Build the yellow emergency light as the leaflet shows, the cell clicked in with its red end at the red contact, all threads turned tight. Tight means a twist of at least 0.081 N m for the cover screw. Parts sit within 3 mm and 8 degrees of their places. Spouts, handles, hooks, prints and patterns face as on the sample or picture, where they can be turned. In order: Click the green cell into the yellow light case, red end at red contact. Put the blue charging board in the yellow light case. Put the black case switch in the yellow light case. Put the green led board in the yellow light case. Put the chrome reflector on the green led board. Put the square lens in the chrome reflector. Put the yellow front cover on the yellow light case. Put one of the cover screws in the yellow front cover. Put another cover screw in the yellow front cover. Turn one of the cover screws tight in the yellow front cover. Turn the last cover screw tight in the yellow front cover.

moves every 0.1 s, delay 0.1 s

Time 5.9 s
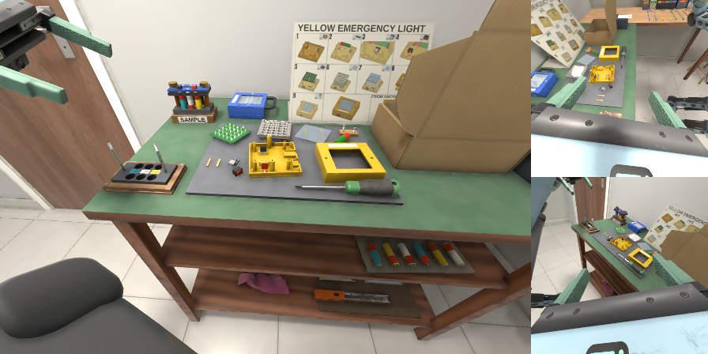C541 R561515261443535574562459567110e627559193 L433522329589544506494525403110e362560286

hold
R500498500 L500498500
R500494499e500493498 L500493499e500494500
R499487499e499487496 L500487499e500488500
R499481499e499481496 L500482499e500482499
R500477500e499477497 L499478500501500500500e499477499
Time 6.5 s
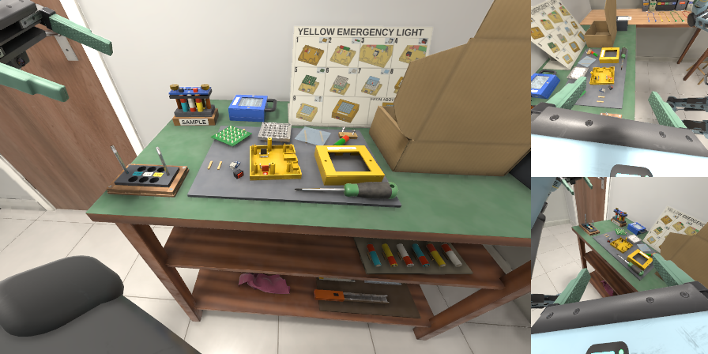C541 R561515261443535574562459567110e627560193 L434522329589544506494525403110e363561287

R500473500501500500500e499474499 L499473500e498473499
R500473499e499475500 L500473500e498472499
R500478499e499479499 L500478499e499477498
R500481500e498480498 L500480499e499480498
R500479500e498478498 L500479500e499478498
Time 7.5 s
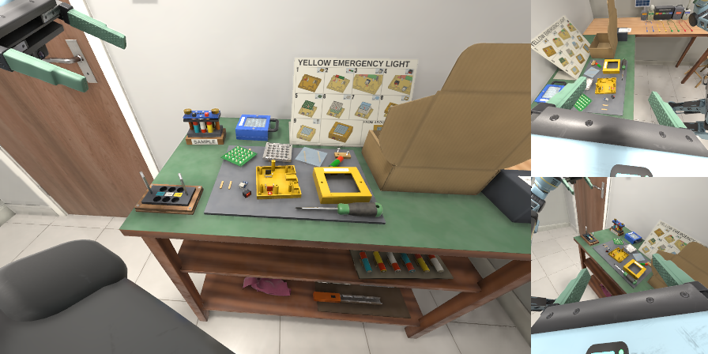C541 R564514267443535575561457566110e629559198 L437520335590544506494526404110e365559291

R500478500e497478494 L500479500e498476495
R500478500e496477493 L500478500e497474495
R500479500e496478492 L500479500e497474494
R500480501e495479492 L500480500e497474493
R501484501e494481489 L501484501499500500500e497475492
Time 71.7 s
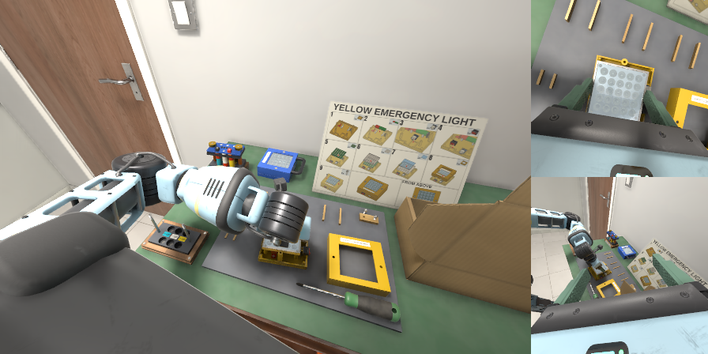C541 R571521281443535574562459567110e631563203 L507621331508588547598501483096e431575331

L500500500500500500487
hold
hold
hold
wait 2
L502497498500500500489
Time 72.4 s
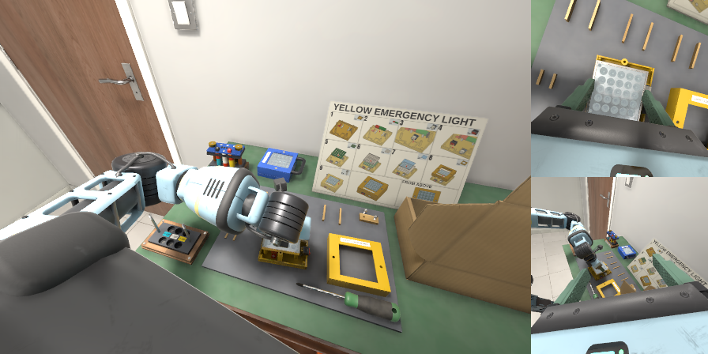C541 R571521281443535574562459567110e631563203 L507621331508588547598501483084e431575331

L506494495499500500470
L516491490e521494502
L527490485499501500468e533487504
L539491478499502500500e547479503
L546494472498502500500e555483498
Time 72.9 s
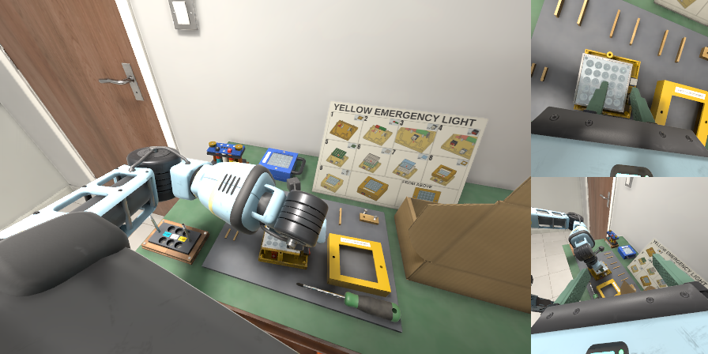C541 R571521281443535574562459567110e631563203 L516617325508588546598501482035e439572332

L546495472498502500500e554484493
L540497475e546485491
L529496482499501500500e533490492
L519499488e520498494
L510500495
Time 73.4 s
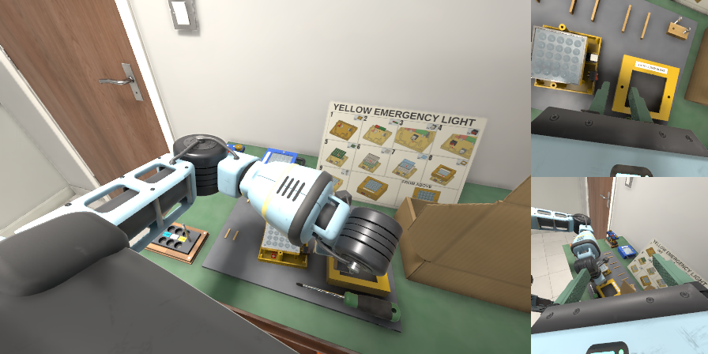C541 R571521281443535574562459567110e631563203 L536615313508590543598501479035e464564329

L503499499
hold
hold
L500503502
L501506504
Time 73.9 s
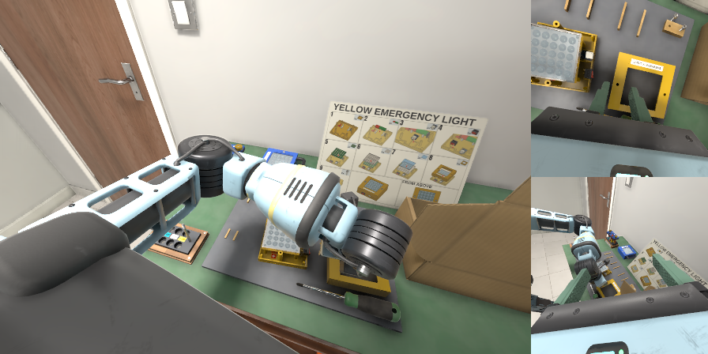C541 R571521281443535574562459567110e631563203 L538615312509590543598501479035e467564328

L501509507
L501512510
L501514510
L501515508
L501513506
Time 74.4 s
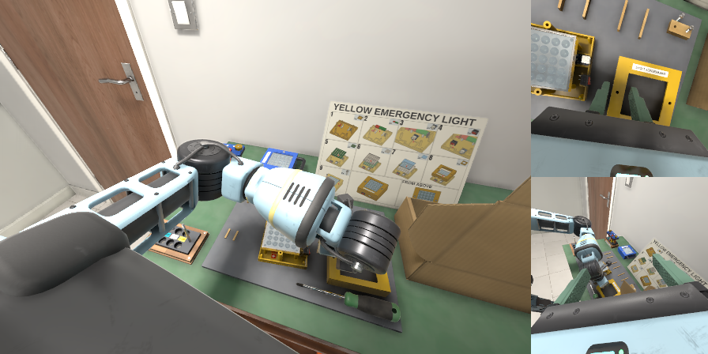C541 R571521281443535574562459567110e631563203 L538621317509590543598501479035e466566328

L501510503
L500506501
L500503500
L500502500
L500501500
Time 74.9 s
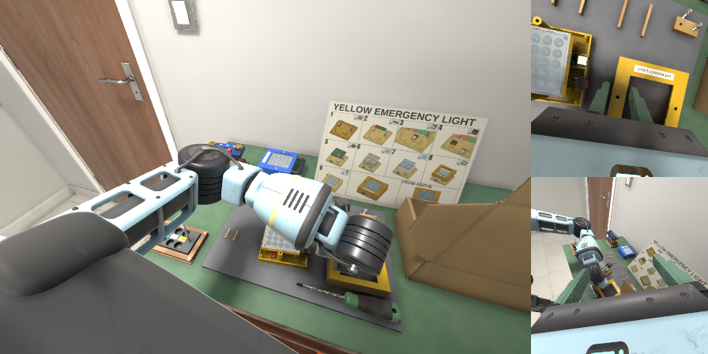C541 R571521281443535574562459567110e631563203 L539625318509590543598501479035e465569328

hold
L500499500500500500487
hold
L500500500
hold
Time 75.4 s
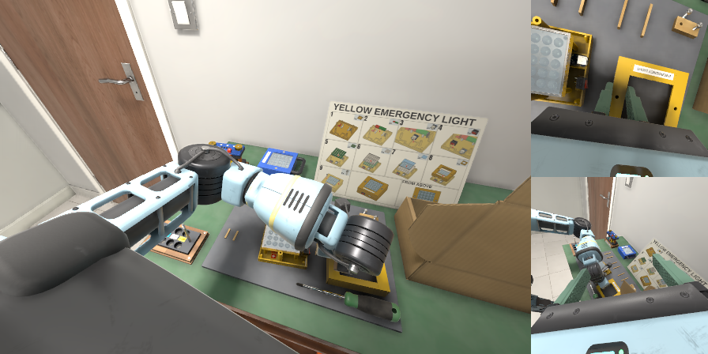C541 R571521281443535574562459567110e631563203 L539625318509590543598500479024e465569328

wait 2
L500495500
L500489500
L499481501500502500500
L498476502500504500500
L495476505500510500500
L491479508500517500500
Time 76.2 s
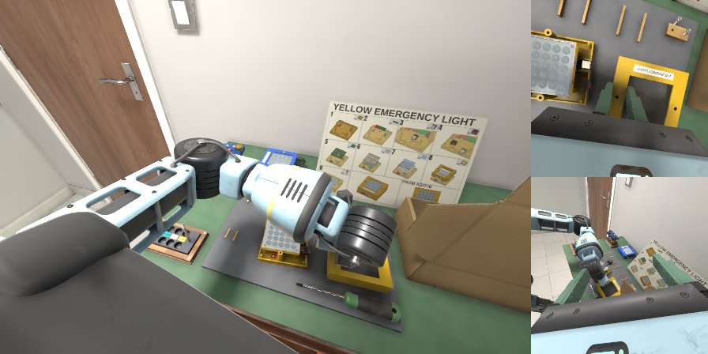C541 R571521281443535574562459567110e631563203 L538618318510590543597501476024e464565329

L486486512499524500500
L482493516500530500500
L479499517500534500500e445491508
L478501517500537500500e443491504
L478500516500537500500e445493500
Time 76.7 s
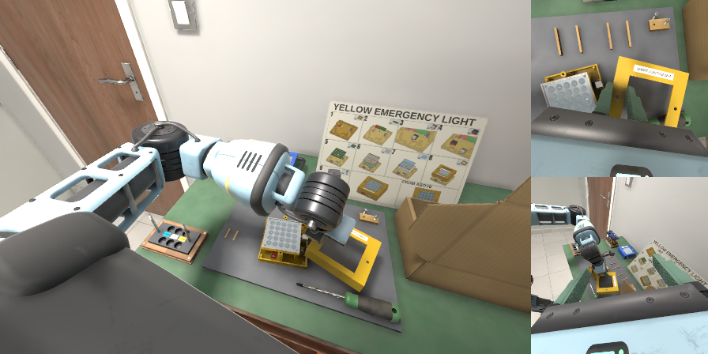C541 R571521281443535574562459567110e631563203 L530612325529590533575500434024e443559334

L478502515500537500500e451495497
L479501515500535500500e459491496
L479501515500533500500e466491495
L480500513500531500500
L481500512500528500500
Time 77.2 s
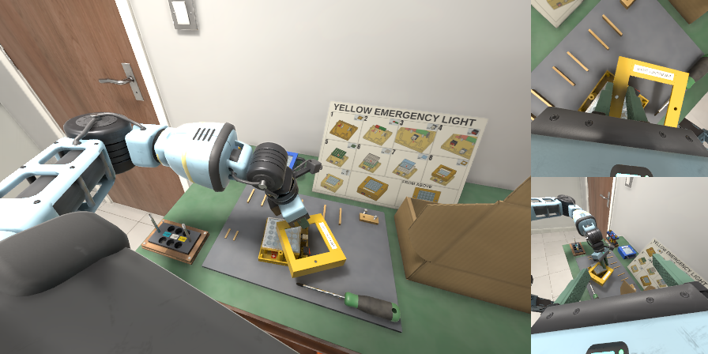C541 R571521281443535574562459567110e631563203 L519612333543590508519500402024e418554333

L485501509500522500500
L490501506500516501500
L495500503500509501500
hold
hold
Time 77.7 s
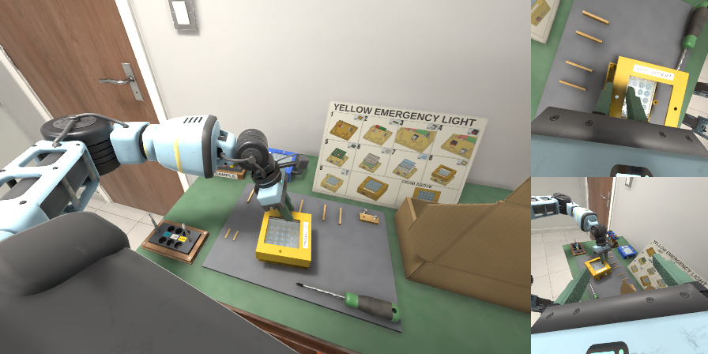C541 R571521281443535574562459567110e631563203 L512612337543590492483499401024e412555331

L501501504
L502502508501500499500
L502503510
L502502509
L502501506
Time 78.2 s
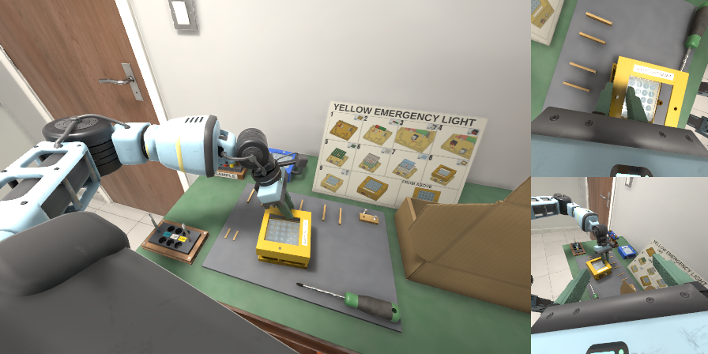C541 R571521281443535574562459567110e631563203 L512613340544589493483501401024e413555331

hold
hold
hold
L499501500
L500503500
L500505500
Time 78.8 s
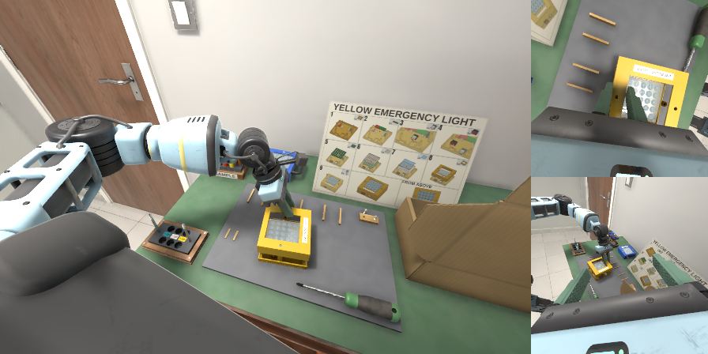C541 R571521281443535574562459567110e631563203 L513614342544589493483501401024e413556331

L500505500
L500505500
L500506500
L500506500
L500505500
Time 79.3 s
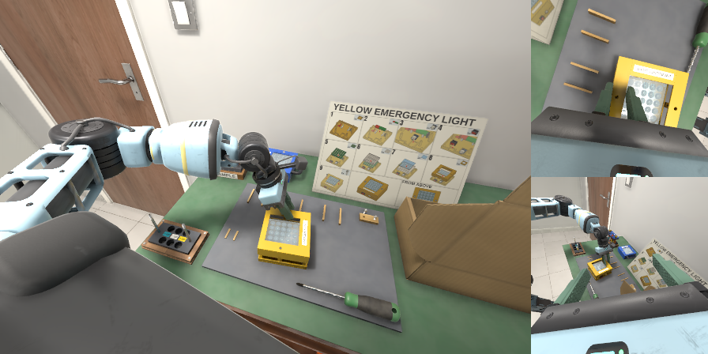C541 R571521281443535574562459567110e631563203 L513617342544589493483501401024e414557331

L500505500
L500505499
L500505499
L500505500
L500505500
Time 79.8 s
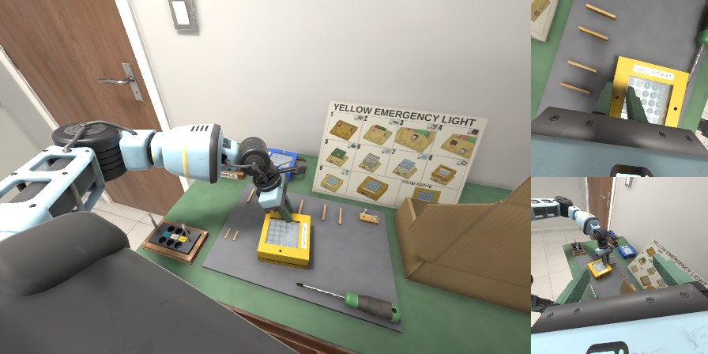C541 R571521281443535574562459567110e631563203 L513620341544589493483501401024e414558331

L499505500
L499506500
L500500500
hold
hold
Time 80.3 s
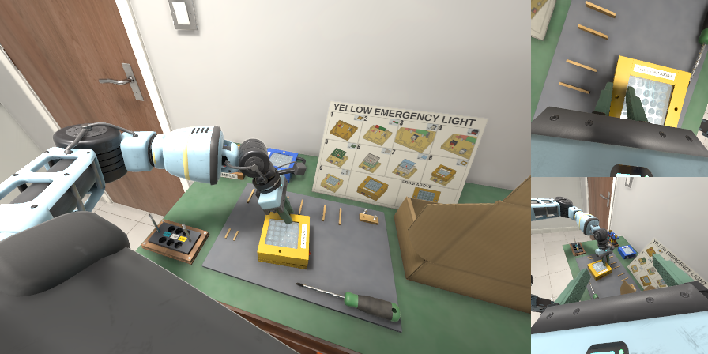C541 R571521281443535574562459567110e631563203 L513620342544589493483500401024e414559331

hold
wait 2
L500499500
hold
L500499500
L500499500501500499500
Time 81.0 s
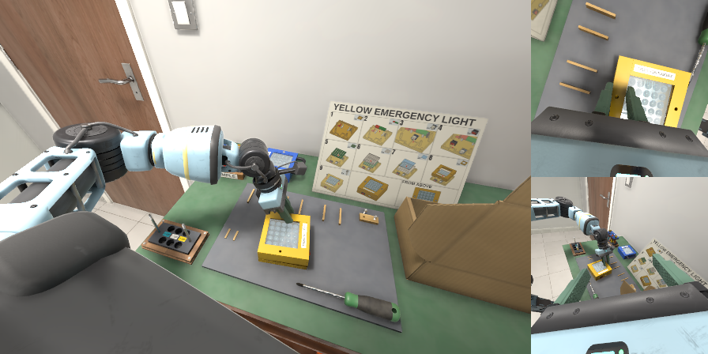C541 R571521281443535574562459567110e631563203 L513620342544589493483501401024e414559331

hold
L499501501
L500502501
L500503500
L500504500
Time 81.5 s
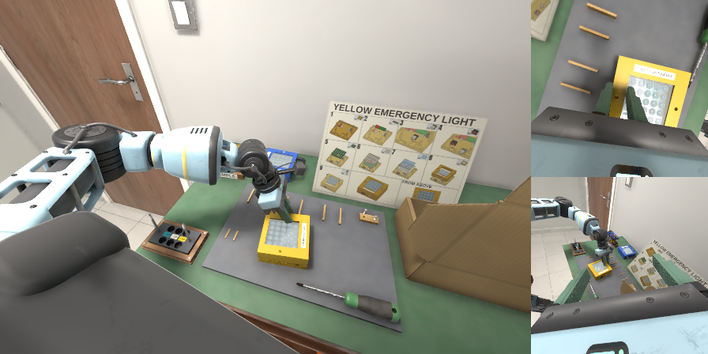C541 R571521281443535574562459567110e631563203 L513620342545589494483502401024e413559331

L500505500
L500505500
L500500500
hold
hold
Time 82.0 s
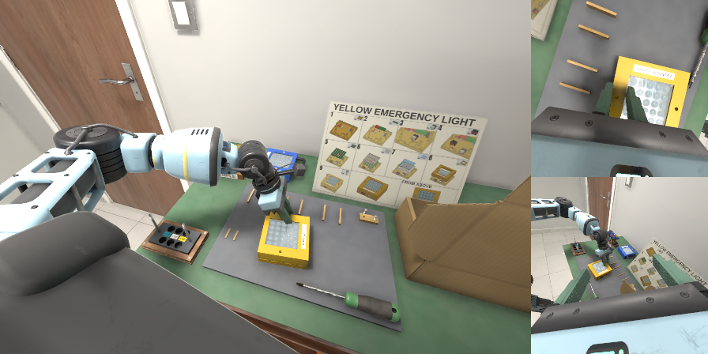C541 R571521281443535574562459567110e631563203 L513621342545589494483502401024e414560331

hold
hold
hold
L500500500500500500507
hold
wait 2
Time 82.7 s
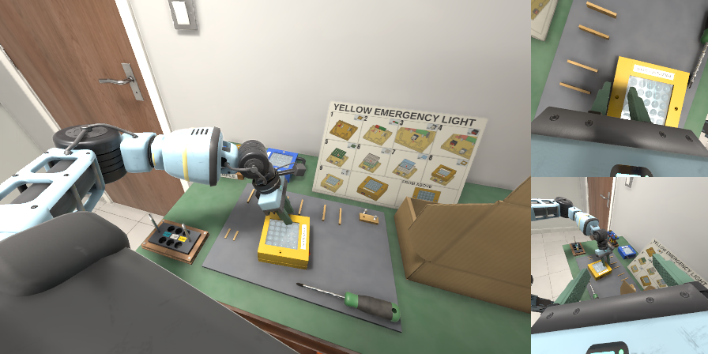C541 R571521281443535574562459567110e631563203 L513621342545589494483502401031e413560331

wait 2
L501496500
L504492500500500500495
L512489502500499500500
L521490505500498501497
L534491508500498501500
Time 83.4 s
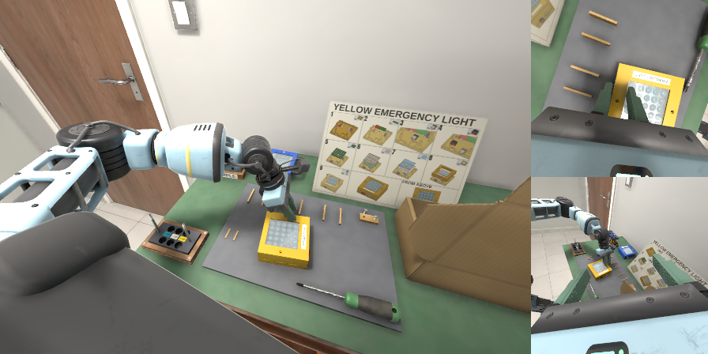C541 R571521281443535574562459567110e631563204 L516618343545589494484502401023e415559332

L545493511500497501497
L553496512500496501500
L556499512500496501496
L557500513500496501500
L556501513500496501500
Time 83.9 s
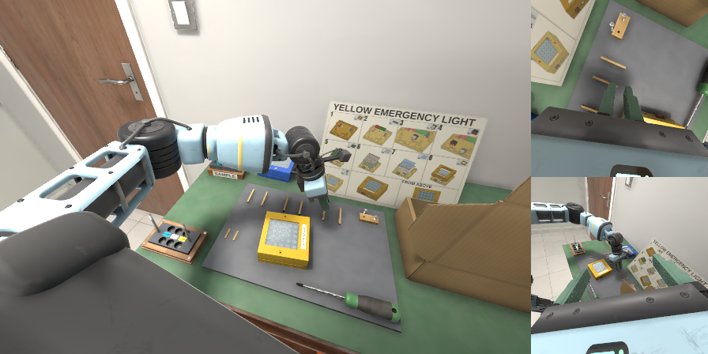C541 R571521281443535574562459567110e631563203 L542615349543590496490500401016e440558335

L551503511500496500500
L543507509500496500500
L531509508
L520511506501498500500
L510510503
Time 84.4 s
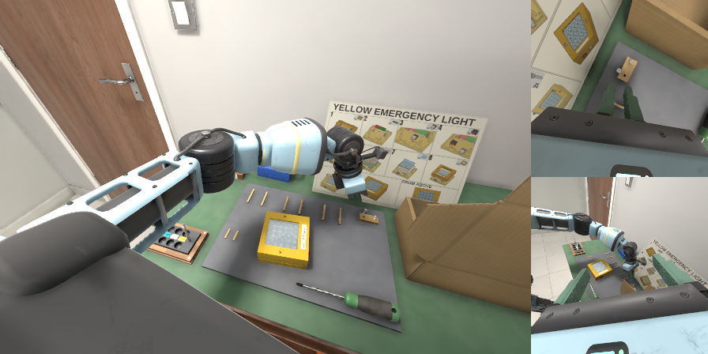C541 R571521281443535574562459567110e631563204 L565618354542591498496499400016e469561328

L503509501
L500505501
hold
hold
L503501500
L506503500
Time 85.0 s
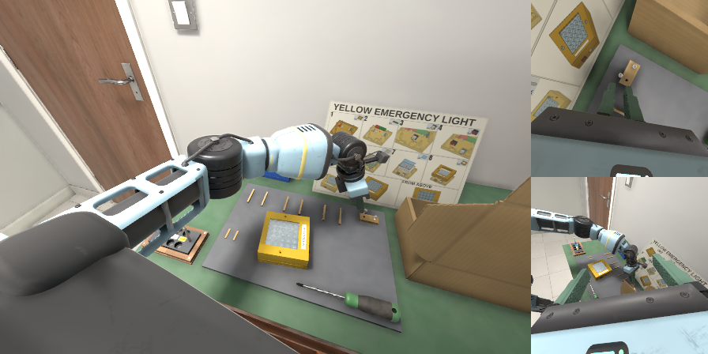C541 R571521281443535574562459567110e631563203 L567621354543590499497500400016e472563326

L510505499
L513506499
L513508500
L512509500
L509509500
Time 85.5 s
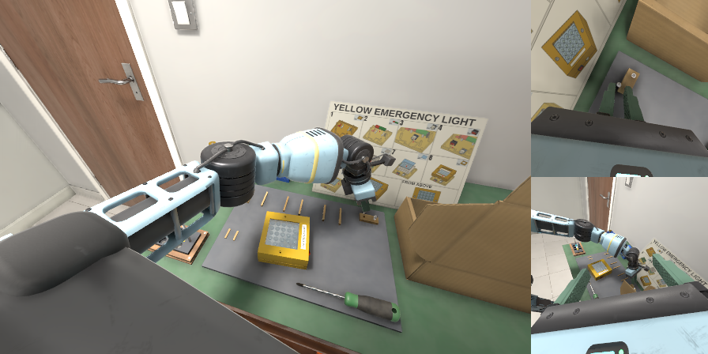C541 R571521281443535574562459567110e631563203 L572624354543590499496500400016e480564322

L505507499
L502505500
L500503501
L500502500
hold
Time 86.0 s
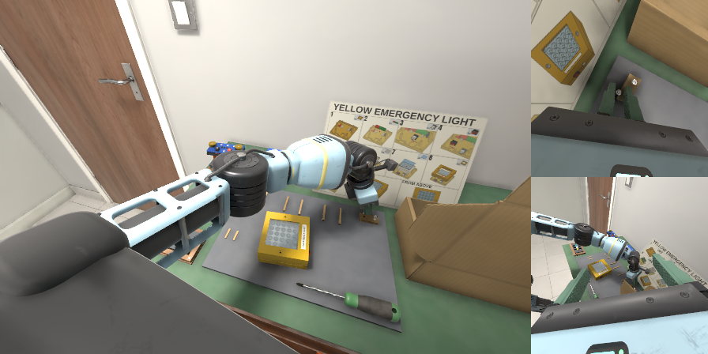C541 R571521281443535574562459567110e631563203 L575627354543590499497500400016e484566318

L500500500500500501492
L500500500
hold
hold
L500500500
hold
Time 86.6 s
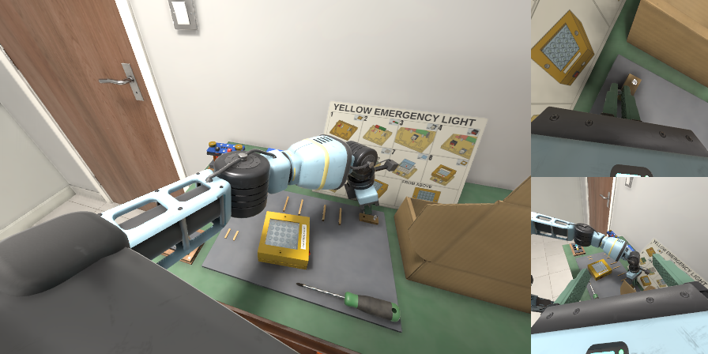C541 R571521281443535574562459567110e631563203 L575627354542591499497500400008e485566318

hold
L500495500
L500488500
L499479500
L497473499
L490471495500499500500
L481474489500497499500
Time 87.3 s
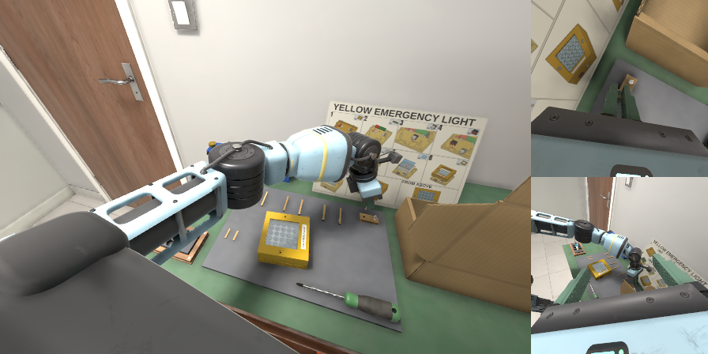C541 R571521281443535574562459567110e631563203 L574619354542591499497500400008e482562321

L471482485500496499500e455484524
L464490481499495500500
L459495477499494500500
L454499474499493500500
L450500472500493500500
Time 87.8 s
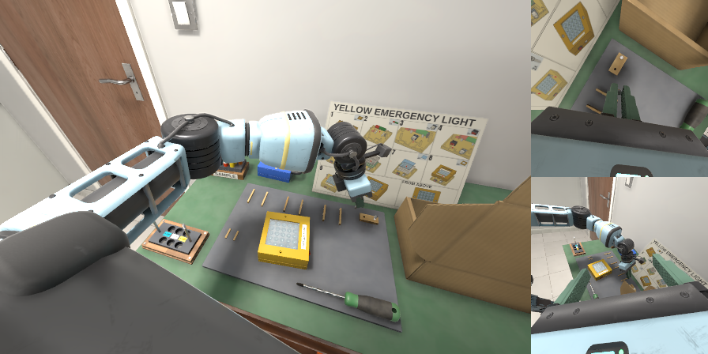C541 R571521281443535574562459567110e631563203 L558611345543590503505500400008e459554332

L446500470500493500500
L443500468499492501500
L442500468499491501500
L443502468499492500500e452496496
L447504470499493500500
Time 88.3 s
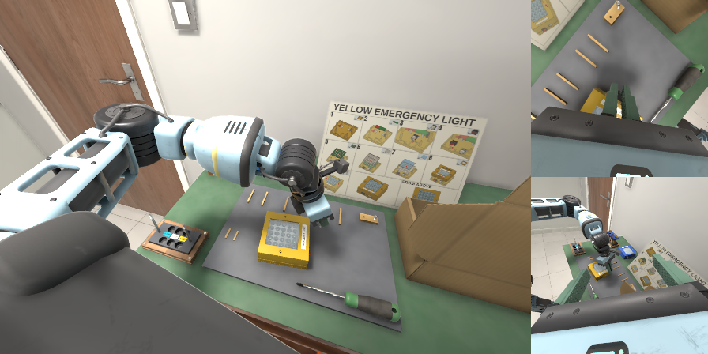C541 R571521281443535574562459567110e631563203 L529610329542591509520501402008e431551335

L454505475499493501500
L465506481500495501500
L477507487500497500500
L488507493
L495506498
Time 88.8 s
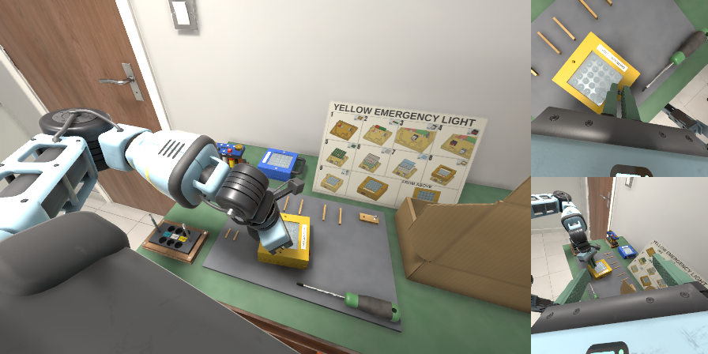C541 R571521281443535574562459567110e631563203 L507613316541590513530500405008e412552331

hold
L500501500500499501500
hold
L501500500500500500500
L500501501
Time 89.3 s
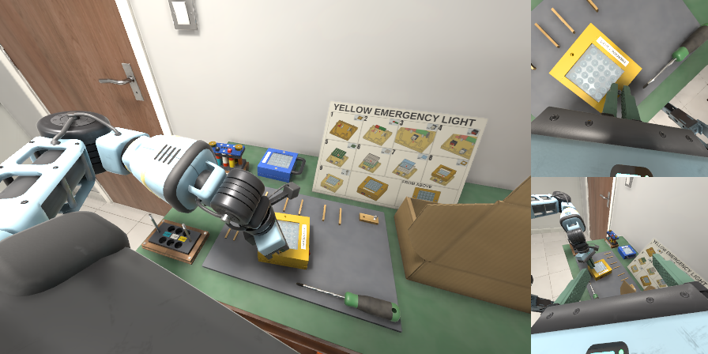C541 R571521281443535574562459567110e631563203 L506614316540591513531500405008e411553331

L499503501
L498505500
L499505500
L499504500
L500503500
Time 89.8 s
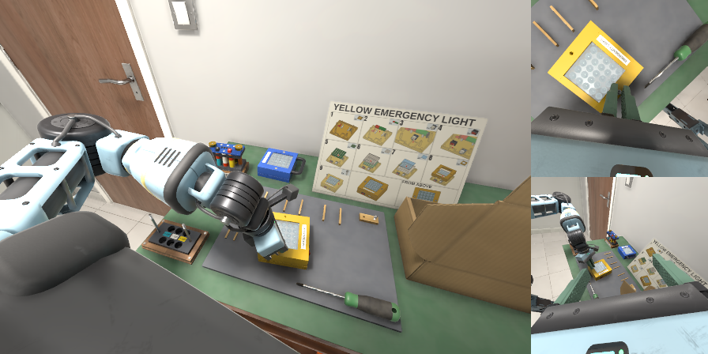C541 R571521281443535574562459567110e631563203 L506616316540591513531500405008e411554331

L500503500
L500504500
L500505500
L500505500
L500504500e501499501
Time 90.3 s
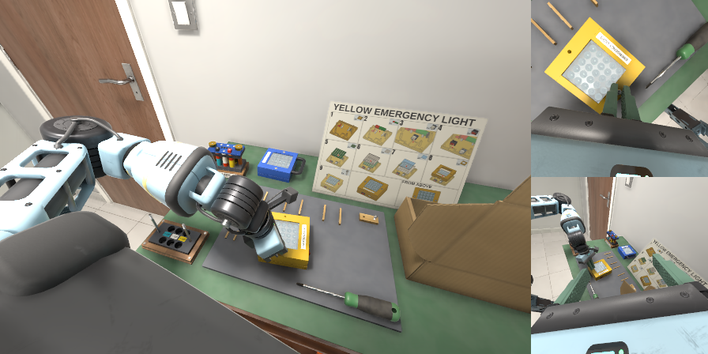C541 R571521281443535574562459567110e631563203 L506618316540591513531500405008e411556331

hold
L500501500
hold
hold
L500500500500500500507
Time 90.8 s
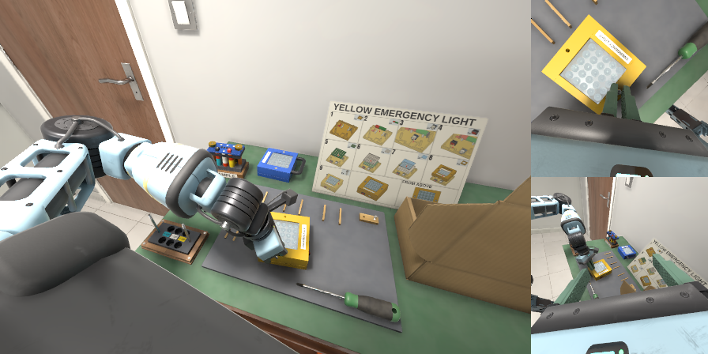C541 R571521281443535574562459567110e631563203 L506619316540591513531500405008e411555331

hold
hold
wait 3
L503497502
L507494504500501500500
L516492507500502500500
